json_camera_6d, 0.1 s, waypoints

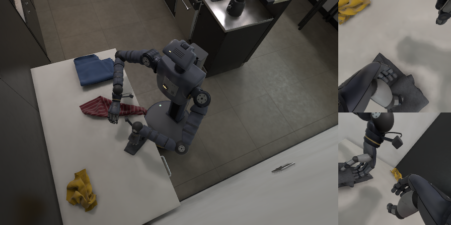R -381 58 1450, -14 81 57, -2 57 -82, 30, tips 15 24 124, 21 69 125, 4 69 125, -13 70 122, -28 72 109. L -241 177 1485, 21 7 98, 64 -76 -8, 47, tips 15 -15 124, 21 -77 125, 4 -77 125, -12 -79 121, -27 -81 109. Base. Camera 2252, 11 -41 -90
{"right": {"position": [-0.381, 0.058, 1.450], "rotation": [0.990, 0.126, 0.066, -0.018, 0.569, -0.822], "gripper": 0.030, "thumb": [0.015, 0.024, 0.124], "index": [0.021, 0.069, 0.125], "middle": [0.004, 0.069, 0.125], "ring": [-0.013, 0.070, 0.122], "little": [-0.028, 0.072, 0.109]}, "left": {"position": [-0.241, 0.177, 1.485], "rotation": [-0.737, -0.645, 0.202, 0.643, -0.761, -0.085], "gripper": 0.047, "thumb": [0.015, -0.015, 0.124], "index": [0.021, -0.077, 0.125], "middle": [0.004, -0.077, 0.125], "ring": [-0.012, -0.079, 0.121], "little": [-0.027, -0.081, 0.109]}, "base": [0.000, 0.000, 0.000]}

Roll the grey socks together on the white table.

{"right": {"position": [-0.381, 0.058, 1.450], "rotation": [0.990, 0.126, 0.065, -0.018, 0.569, -0.822], "gripper": 0.029, "thumb": [0.015, 0.025, 0.124], "index": [0.021, 0.070, 0.125], "middle": [0.004, 0.069, 0.125], "ring": [-0.013, 0.070, 0.122], "little": [-0.028, 0.072, 0.109]}, "left": {"position": [-0.253, 0.184, 1.481], "rotation": [-0.763, -0.619, 0.185, 0.617, -0.783, -0.074], "gripper": 0.050, "thumb": [0.015, -0.015, 0.124], "index": [0.021, -0.078, 0.126], "middle": [0.004, -0.080, 0.125], "ring": [-0.012, -0.079, 0.121], "little": [-0.027, -0.080, 0.109]}, "base": [0.000, 0.000, -0.001]}
